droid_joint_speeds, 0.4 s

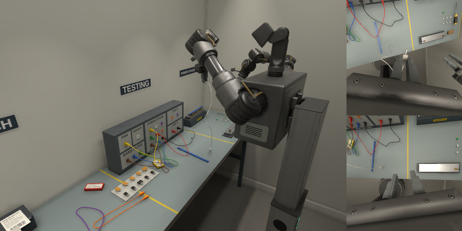R joints 125 76 -101 132 -79 9 130, 435 -396 410, 38 20 -91, 34 -94 -6, 30. L joints 129 -11 -102 68 -67 40 164, 511 -132 526, 8 -26 -96, -29 -93 23, 11. Torso joints 917. Base. Camera -231 964 807, 64 -68 -37, -73 -68 -2

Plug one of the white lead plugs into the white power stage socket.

[0.00, 0.00, 0.00, 0.00, 0.00, 0.00, -0.01, 0.73, -0.20, -0.02, -0.21, 0.04, -0.16, 0.05, -0.10, 1.00, 0.000, 0.000, 0.000, 0.000]
